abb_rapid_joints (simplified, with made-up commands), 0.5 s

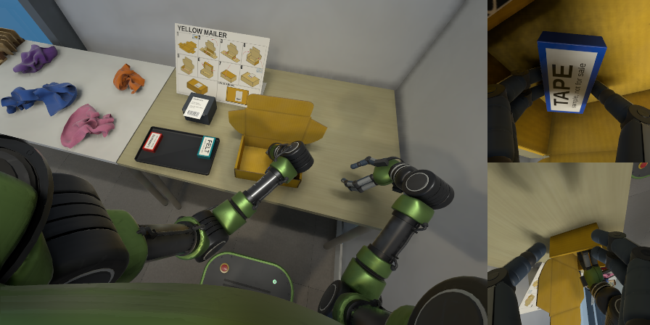R joints 24 -2 122 30 -78 -167, 500 -259 137, 18 55 -82, -95 32 0, 55, tips 0 -37 146, 12 35 147, -12 35 147. L joints -37 14 88 -42 -92 -80, 549 -28 26, 26 -13 -96, 46 89 0, 50, tips 0 33 145, 12 -35 146, -12 -34 147. Torso joints 558. Base. Camera 97 14 806, 47 12 -87, 24 -97 0
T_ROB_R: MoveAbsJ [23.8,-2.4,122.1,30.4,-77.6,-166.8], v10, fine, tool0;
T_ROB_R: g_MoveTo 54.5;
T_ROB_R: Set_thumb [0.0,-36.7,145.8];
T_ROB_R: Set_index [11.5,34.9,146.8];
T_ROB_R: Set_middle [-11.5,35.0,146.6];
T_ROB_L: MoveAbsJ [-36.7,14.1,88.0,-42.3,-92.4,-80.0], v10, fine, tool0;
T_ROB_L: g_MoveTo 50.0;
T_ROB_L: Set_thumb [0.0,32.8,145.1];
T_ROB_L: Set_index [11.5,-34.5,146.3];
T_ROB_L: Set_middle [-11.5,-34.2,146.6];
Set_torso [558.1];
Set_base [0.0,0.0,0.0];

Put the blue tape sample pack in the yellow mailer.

T_ROB_R: g_MoveTo 54.7;
T_ROB_R: Set_thumb [0.0,-36.2,145.5];
T_ROB_R: Set_index [11.5,35.3,146.8];
T_ROB_R: Set_middle [-11.5,35.3,146.7];
T_ROB_L: MoveAbsJ [-36.7,14.0,87.9,-42.3,-92.2,-79.8], v10, fine, tool0;
T_ROB_L: g_MoveTo 36.6;
T_ROB_L: Set_thumb [0.0,31.3,145.1];
T_ROB_L: Set_index [11.5,-33.6,146.4];
T_ROB_L: Set_middle [-11.5,-32.8,146.6];
